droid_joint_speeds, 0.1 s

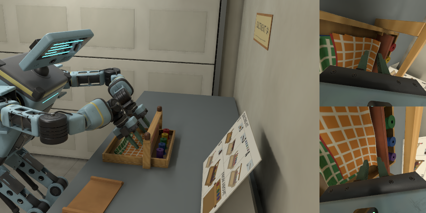R joints 124 32 -92 101 53 -77 -14, 643 -125 64, 62 -1 -79, 79 -2 62, 25. L joints 128 20 -97 92 -124 75 168, 653 53 64, 62 0 -79, 79 -3 62, 25. Torso joints 302. Base. Camera 846 -1339 662, -9 94 -32, 99 11 3

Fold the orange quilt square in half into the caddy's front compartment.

[0.14, 0.04, 0.11, 0.13, 0.33, -0.21, -0.05, 0.75, 0.21, 0.04, 0.04, 0.12, 0.37, 0.15, -0.04, 0.75, -0.004, 0.000, 0.000, 0.00]
